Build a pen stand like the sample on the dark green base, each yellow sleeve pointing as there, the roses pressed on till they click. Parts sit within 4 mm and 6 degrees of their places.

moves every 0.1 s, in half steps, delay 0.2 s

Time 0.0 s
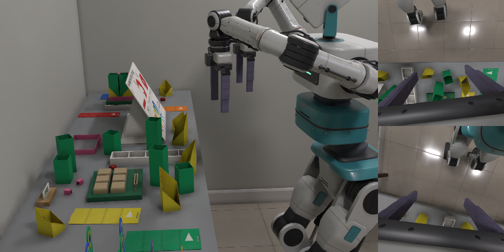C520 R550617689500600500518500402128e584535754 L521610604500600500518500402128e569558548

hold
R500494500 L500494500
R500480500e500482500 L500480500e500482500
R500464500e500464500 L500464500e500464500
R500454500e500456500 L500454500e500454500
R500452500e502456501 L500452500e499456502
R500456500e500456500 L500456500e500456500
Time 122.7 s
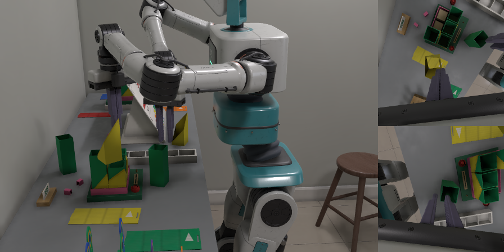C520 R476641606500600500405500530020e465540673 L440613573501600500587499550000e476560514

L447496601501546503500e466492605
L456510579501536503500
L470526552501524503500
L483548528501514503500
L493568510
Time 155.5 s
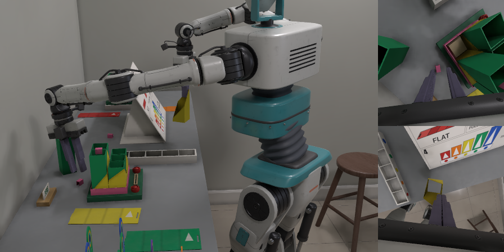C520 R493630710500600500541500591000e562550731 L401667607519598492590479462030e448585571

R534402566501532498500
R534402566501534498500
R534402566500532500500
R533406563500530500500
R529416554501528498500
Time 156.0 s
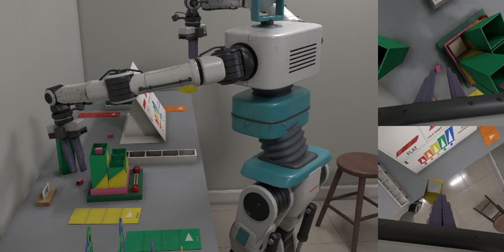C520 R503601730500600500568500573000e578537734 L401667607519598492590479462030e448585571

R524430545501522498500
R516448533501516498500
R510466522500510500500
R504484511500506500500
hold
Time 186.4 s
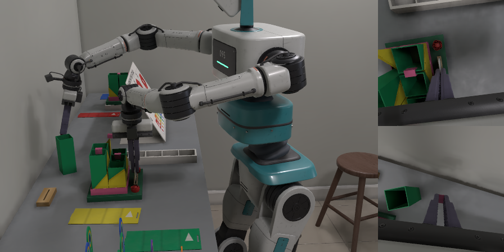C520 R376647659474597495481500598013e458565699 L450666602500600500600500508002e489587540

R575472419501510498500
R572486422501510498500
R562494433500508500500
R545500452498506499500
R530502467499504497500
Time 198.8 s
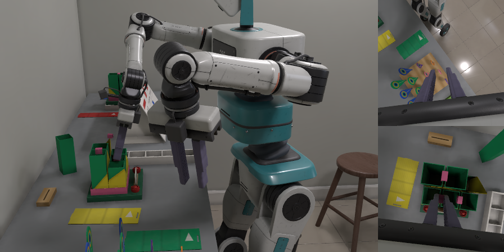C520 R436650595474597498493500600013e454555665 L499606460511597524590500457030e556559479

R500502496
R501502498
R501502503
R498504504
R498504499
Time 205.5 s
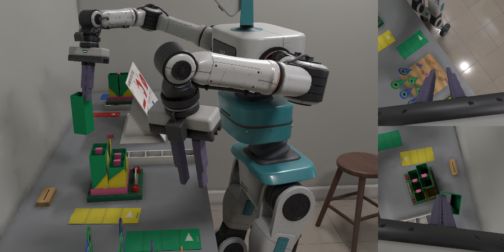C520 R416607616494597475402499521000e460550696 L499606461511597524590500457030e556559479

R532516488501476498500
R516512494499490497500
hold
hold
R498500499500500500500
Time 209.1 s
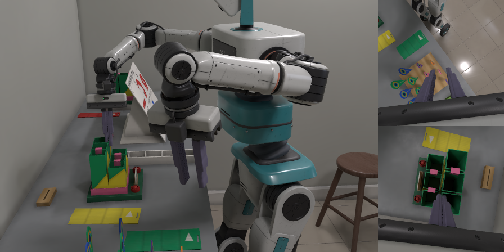C520 R427647613501597475400499492000e457566697 L499606461511597524590500457030e556559479

hold
hold
hold
R500492500
R500474500
R500456500
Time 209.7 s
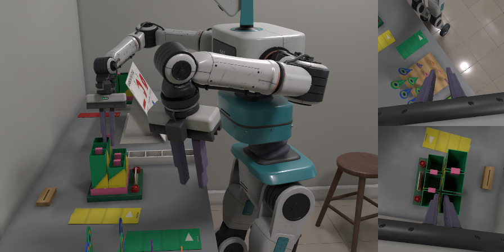C520 R427647613502597474400500492013e457566697 L499606461511597524590500457030e556559479

R499448502
R506458516503500499500
R515480540506500501500
R526500566511500500500
R537512595515500500500
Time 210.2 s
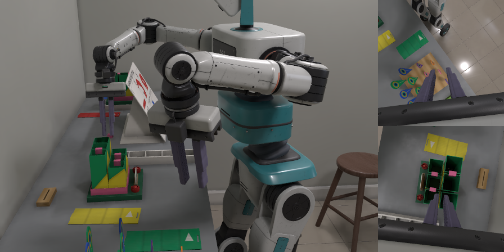C520 R428636615502597475400500492013e459562701 L499606460511597524590500457030e556559479

R544518613517500501500e541494571
R548520624520500500500
R550518620520500500500
R545514610518500499500
R536508588515500500500
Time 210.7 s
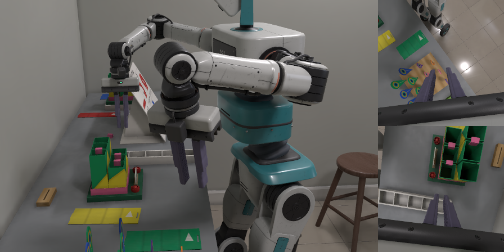C520 R439640643500599490400500493013e471562720 L499606461511597524590500457030e556559479

R524504563512500499500
R512500536507500499500
R504500515
R501500503
hold
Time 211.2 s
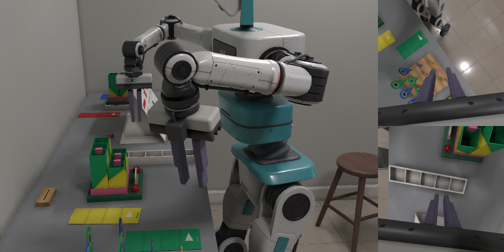C520 R446641661500600499400500493013e479564729 L499606461511597524590500457030e556559479

hold
B497500500
B488500500
B475500501
B463500502
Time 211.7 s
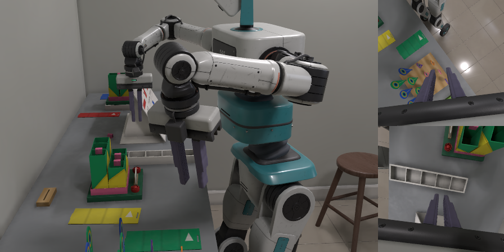C520 R447641661500600500400500493013e480564729 L500607461511597524590500457030e558559479

B452500502
B445500502
B440500502
B438500503
B438500503
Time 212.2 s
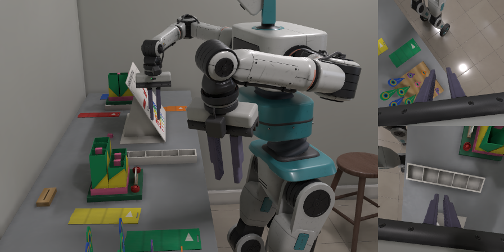C520 R470641667500600500400500492013e505564736 L524606467511597524591500458030e584559487

B442500502
B449500502
B458500502
B468500501
B480500501
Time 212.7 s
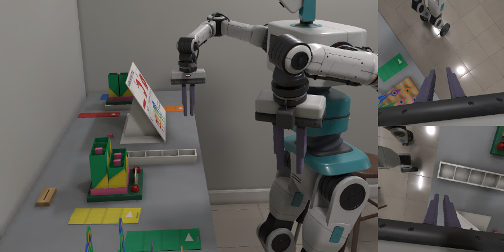C520 R497641675500600499400500491013e529564743 L554606475510597524591500459030e610559494

B493499500
B500500495
B502500488
B500500480
B499500472
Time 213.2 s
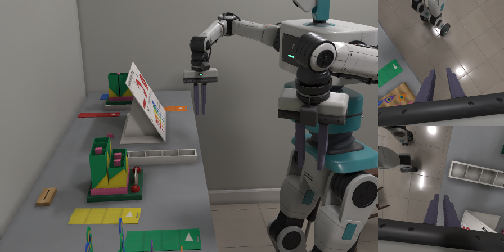C520 R506641679500600499400500492013e539564747 L561606479511597524591500458030e617559497

R501500503 L499500502 B499500465
L497500501 B500500458
L497500501 B500500451
B500500445
R502500501 B500500439
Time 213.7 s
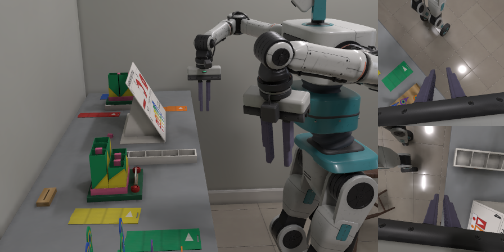C520 R513641693500600500400500505013e556564757 L541606487514597522585500447030e597559499

L499500502 B500500434
B500500429
R499500502 B500500426
B500500423
B500500420
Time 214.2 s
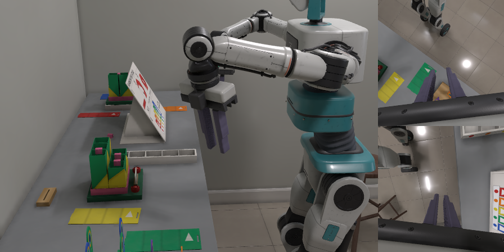C520 R531641717500600499404500529013e589564769 L507606512519597518569500427030e563559509

B500500418
B500500418
B500500418
B500500418
B500500419
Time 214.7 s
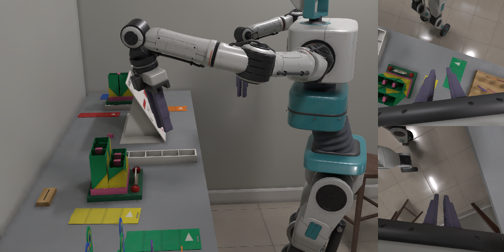C520 R560641741500600499418500557013e632564772 L475606552524597511543500410030e527559533

B500500422
B500500425
B500500429
B500500434
B500500439
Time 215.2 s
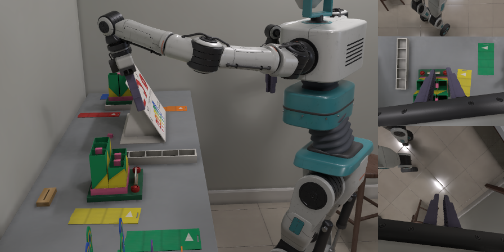C520 R594641753499600499438500579013e672564762 L457606598526597504515500401030e502559564

B500500444
B500500449
B500500456
R498500499 L499500497 B500500464
B500500471
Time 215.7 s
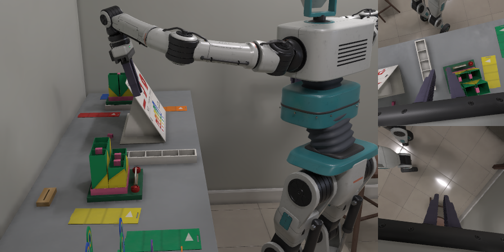C520 R621641756499600500457500590013e697564749 L453606634526597498493500400030e489559590

B500500479
B500500487
R498500499 L499500497 B500500494
B505500499
B514500501
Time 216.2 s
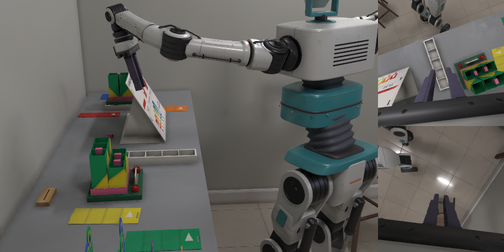C520 R631641755499600500465500594013e704564743 L453606648526597496484500401030e487559599

B525500500
B536500500
B546500500
B553500501
B558500501
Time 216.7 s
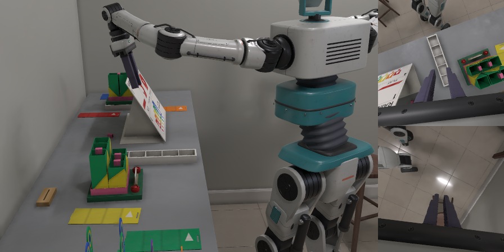C520 R624641766499600500465500594013e696564756 L446606658526597496485500401030e478559611

B563500500
B566500500
B566500501
B564500501
B561500500
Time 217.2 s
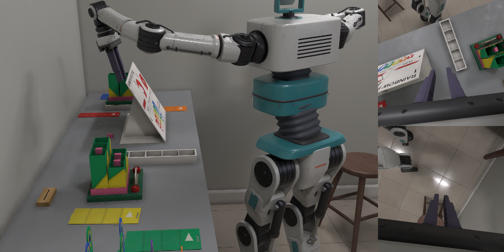C520 R605641794500600500464500593013e677564785 L428606686526597496485500401030e460559640

B557500500
B551500501
B542500501
B533500500
B523500500
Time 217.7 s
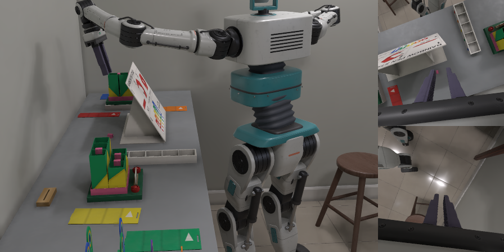C520 R587641821500600499464500593013e660564811 L411607712526597496485500401030e443559664

B512500500
hold
hold
hold
hold
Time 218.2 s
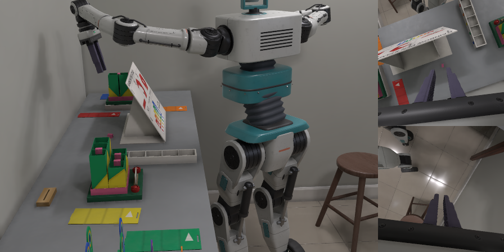C520 R583641827500600500464500593013e657564816 L406606719526597496485500401030e440559670

hold
hold
hold
L500518500
L502540501
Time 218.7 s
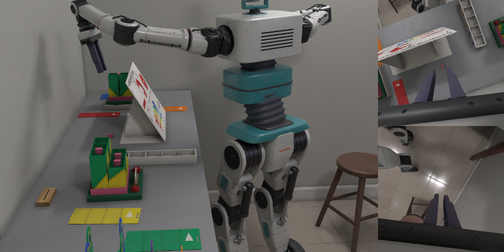C520 R583641827500600500464500593013e657564816 L406606719526597496485500401030e440559669

L503570499
L504592500
L504614500500502500500
L506628501
L507634499
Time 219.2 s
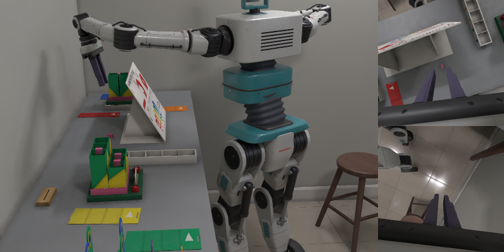C520 R583641827500600500464500593013e657564816 L407627719526597496484500401030e440566666

L505632498e500522504
L504618500502502501500
L504600502
L503576499
L500550500
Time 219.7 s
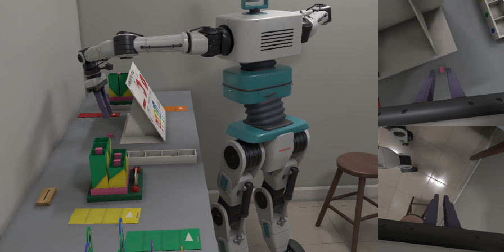C520 R583641827500600500464500593013e657564816 L409661719526596495483500401030e439573669

L498524499
hold
hold
hold
hold
L500512500
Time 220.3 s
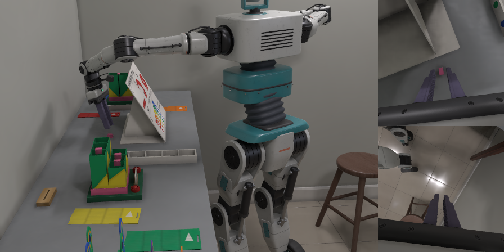C520 R583641827500600500464500593013e657564816 L409667719526597496483500401030e439575670

L500524500500502500500
L500534500
L499536502500502500500
L502534501
L500528500499502502481
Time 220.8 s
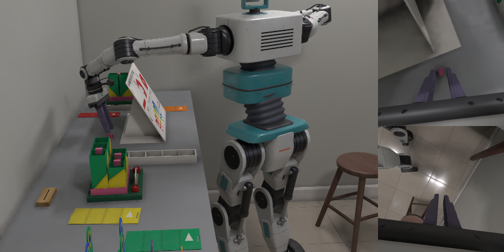C520 R583641827500600500464500593013e657564816 L409674719526597495482500402030e439577673

L500516500
hold
hold
hold
hold
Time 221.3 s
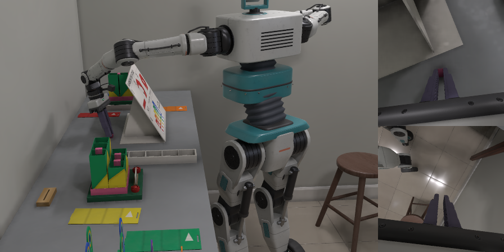C520 R583641827500600500464500593013e657564816 L409678719525597495481500402013e438579674

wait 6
L500498500
L500488500
L500476500
L500460500
L501448498
L500438500
L500436500501498498500
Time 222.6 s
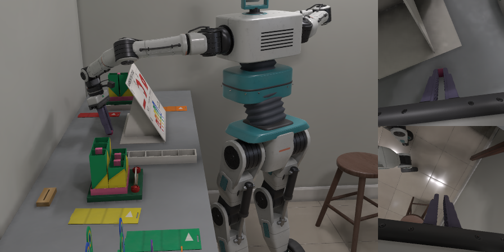C520 R583641827500600500464500593013e657564816 L409671719525597495481500402013e439576671

L499448506501488498500
L498464510498474499500
L495472517498456499500
L492474523500438500500
Re500502500 L490474528500426500500e504488482
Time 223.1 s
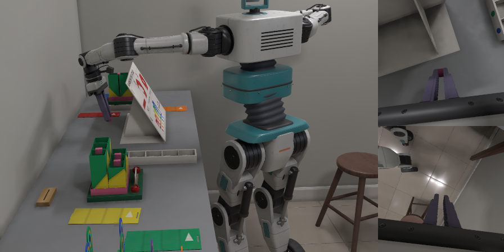C520 R583641827500600500464500593013e657564816 L408657720526597498495500400013e439573667

L488472532500418500500e505488483
L485472533500416500500e508492477
L485474528500414500500e507496475
L484474530502414501500
L484474530502414501500
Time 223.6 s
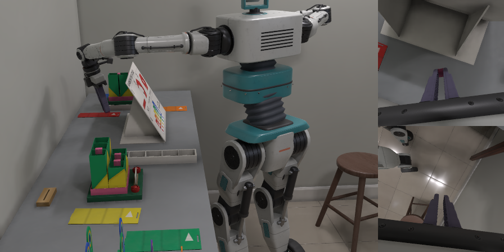C520 R583641827500600500464500593013e657564816 L405650728520597516563500422013e441571662

L483474529500414500500
L482474527501414498500
L482474527501414498500
L482472525500414500500
L484472526500416500500
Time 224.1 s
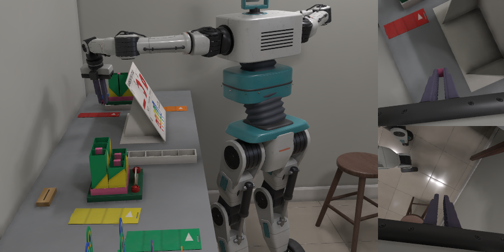C520 R583641827500600500464500593013e657564816 L400643736502597526600500492013e442570658

L483474523500416500500e496484518
L485476520500424500500
L488478517500436500500
L493484512500452500500
L492488508500468500500
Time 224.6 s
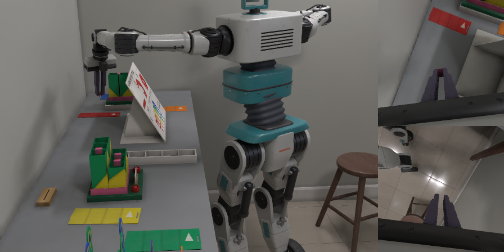C520 R583641827500600500464500593013e657565816 L396636742484597520578500562013e441567662

L497494503500484500500
hold
hold
L500500500500500500500
hold
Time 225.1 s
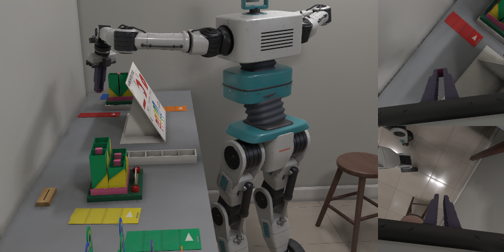C520 R583641827500600500464500593013e657564816 L395633744480597516564500577013e440566664

B499500506
B499500517
B499500529
R498500499 L499502497 B499500540
L499502497 B498500550
R498500499 L500500496500498500500 B498500558
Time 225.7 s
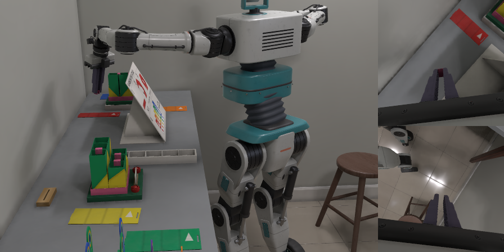C520 R576641827500600500458500591013e648565822 L393633732479597515559500581013e444566654

B497500565
B497500571
B497500575
L501500498 B497499577
R498500499 B497499576
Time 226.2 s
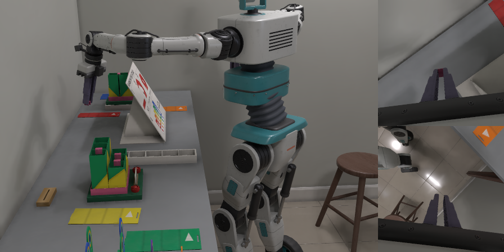C520 R550641824500600499440500580013e625564833 L393634692476597510540500592013e458566628

B497500574
B498500570
B498500565
R501500503 L499500502 B498500558
B498500548
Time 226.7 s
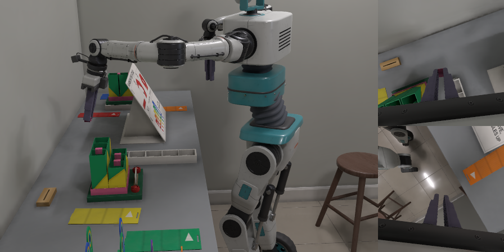C520 R516641810500600500419500558013e581564842 L407634636474597503510500600013e491566594

B499500538
R502500501 L499500502 B499500527
B499500516
R502500501 L498500504
hold
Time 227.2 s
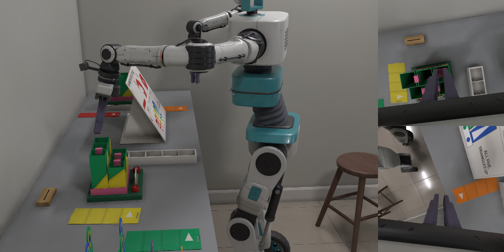C520 R502641800500600500411500545013e564564842 L420634612474597499495500600013e507566584

hold
hold
R500500500
hold
hold
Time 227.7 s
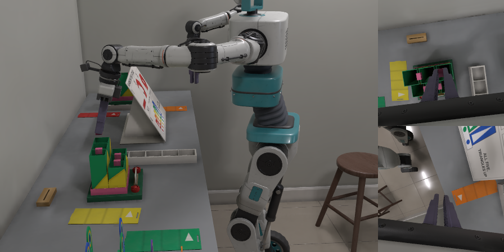C520 R502641800500600499411500545013e564565842 L420634611474597498494500600013e507566584

L503504488500498500500
L508508477
L508512477500498500500
L506514485500498500500
L503510493
hold
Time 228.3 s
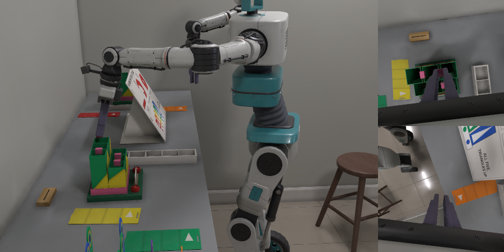C520 R502641800500600499411500545013e564565842 L421636607474597498493500600013e509567582

hold
L500506500
L500512500
L500514500
L499512497
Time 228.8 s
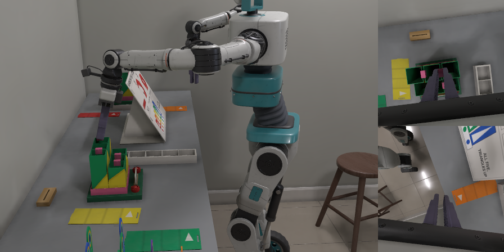C520 R502641800500600499411500545013e564565842 L422638607474597498492500600013e509568582

L499508497
L500504500
L500502504
L500502504
L499502502
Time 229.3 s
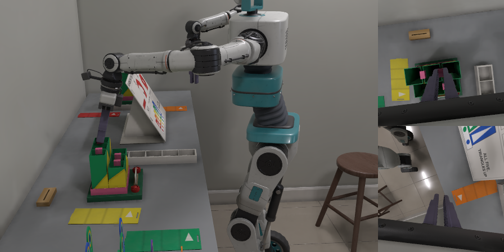C520 R502641800500600499411500545013e564565842 L422640607474597498492500600013e509568582

L499502497
L501502498
L500504500
L500508500
L500512500
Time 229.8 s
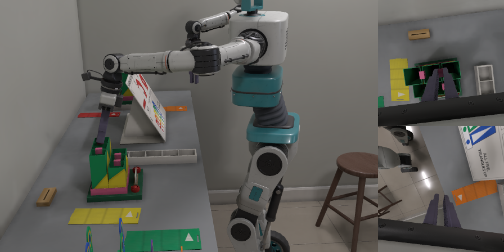C520 R502641800500600499411500545013e564565842 L422640607474597498492500600013e509568582

L500512500
L500510500
hold
hold
hold
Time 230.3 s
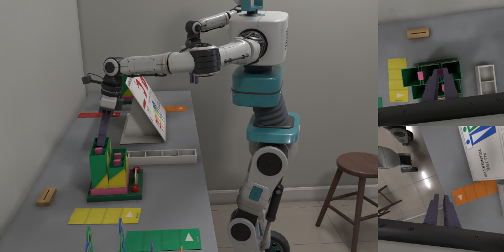C520 R502641800500600499411500545013e564565842 L422643607474597498492500600013e509569582

L500500500502500501511
hold
hold
hold
hold
hold
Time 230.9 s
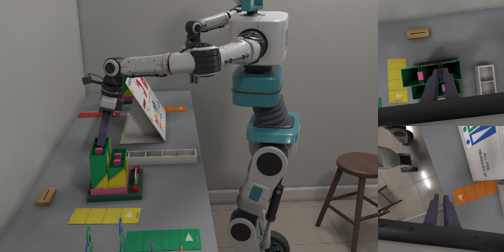C520 R502641800500600499411500545013e564565842 L422643607474597498492500600024e509569582

L500492500
L500476500
L501464503
L504460506
L516470518499500497500
L533486534499500493500
